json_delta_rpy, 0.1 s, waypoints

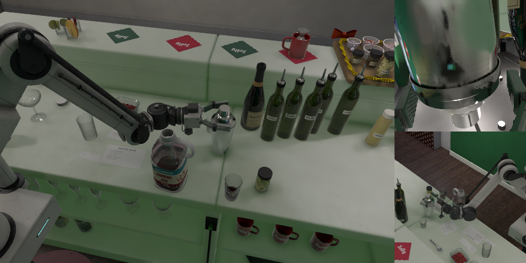R 672 539 184, 98 20 4, -20 98 0, 111. Base. Camera 714 -237 853, -14 70 -70, 98 21 1

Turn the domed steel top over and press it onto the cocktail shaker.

{"arm": {"position": {"x": -45.5, "y": -9.3, "z": 15.8}, "rotation": {"roll": -0.2, "pitch": -0.1, "yaw": -0.1}}, "base": {"forward": -0.7, "left": 0.1, "turn_left": 0.0}}
